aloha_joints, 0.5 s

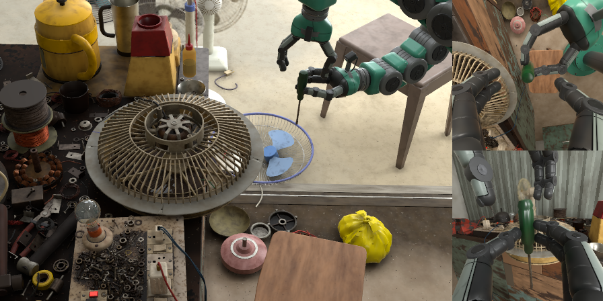R joints 7 17 30 31 79 21 -95, 686 -110 184, 70 70 15, 71 -71 -1, 17, tips 0 -17 145, 12 16 146, -12 17 146. L joints -30 17 2 7 -4 32 28, 692 -99 246, 4 0 -100, -100 -4 -4, 82, tips 0 50 146, 12 -49 147, -12 -49 147. Camera 435 1195 1163, 24 -70 -67, -94 -35 3
[-0.522, 0.303, 0.037, 0.128, -0.067, 0.561, 0.489, 0.65, 0.000, 0.050, 0.146, 0.012, -0.049, 0.147, -0.012, -0.049, 0.147, 0.129, 0.303, 0.527, 0.546, 1.370, 0.373, -1.658, 0.13, 0.000, -0.017, 0.145, 0.012, 0.016, 0.146, -0.012, 0.017, 0.146]

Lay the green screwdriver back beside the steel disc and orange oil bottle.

[-0.469, 0.247, 0.076, 0.217, -0.105, 0.422, 0.668, 1.00, 0.000, 0.084, 0.140, 0.012, -0.084, 0.140, -0.012, -0.084, 0.140, 0.248, 0.298, 0.493, 0.551, 1.333, 0.359, -1.501, 0.01, 0.000, -0.002, 0.138, 0.012, 0.004, 0.142, -0.012, 0.005, 0.142]
